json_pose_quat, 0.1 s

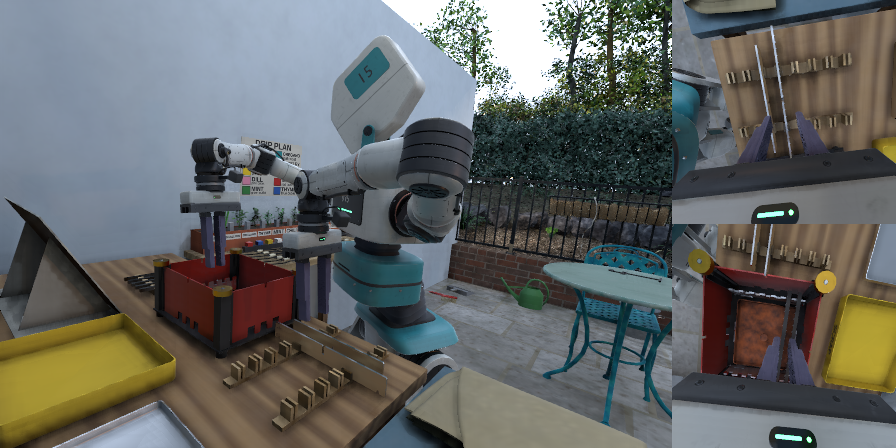R 477 13 166, -7 12 -99, 86 51 0, 16. L 288 205 108, -5 9 -99, 88 48 0, 45. Base. Camera 500 822 387, -37 -92 -14, -93 36 7
{"right": {"position": [0.477, 0.013, 0.166], "rotation": [0.062, -0.496, -0.865, -0.035], "gripper": 0.016}, "left": {"position": [0.288, 0.205, 0.108], "rotation": [0.043, -0.510, -0.859, -0.026], "gripper": 0.045}, "base": [0.000, 0.000, 0.000]}

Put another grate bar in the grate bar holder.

{"right": {"position": [0.477, 0.013, 0.146]}}
